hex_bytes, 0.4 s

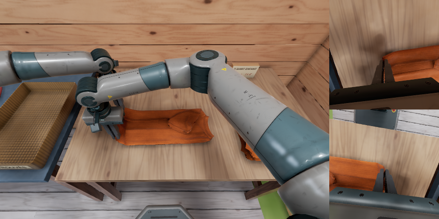R -204 572 319, 4 100 1, -100 4 -3, 6. L -209 572 472, 5 100 0, 100 -5 3, 5. Base. Camera 1439, 0 78 63, 100 0 0

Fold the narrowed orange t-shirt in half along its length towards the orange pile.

8056CA63276A8097F7F3884093862587080981BFFF800800800
